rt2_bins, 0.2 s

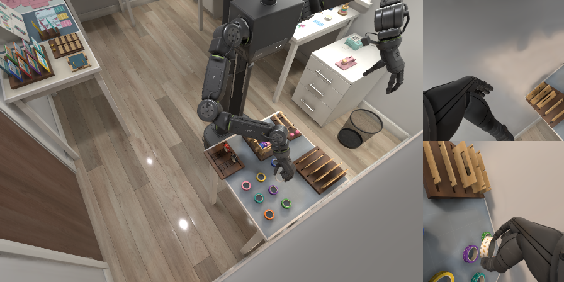R 589 -257 95, 11 -37 -92, 93 36 -4, 23, tips 13 15 104, 13 63 105, 5 37 54, -8 34 48, -18 34 44. L 561 92 437, 0 0 -100, -100 0 0, 81, tips 13 10 103, 18 -89 104, 3 -90 105, -11 -90 102, -24 -88 86. Base. Camera 760 -722 986, -45 29 -84, 53 85 1

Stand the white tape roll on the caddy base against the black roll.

0 109 115 138 165 154 112 230 128 128 128 128 128 128 128 128 128 128 128 128 128 128 128 128 128 128 128 128 128 0 128 128 128 128 128 128 128 128 128 128 128 128 128 128 128 128 128 128
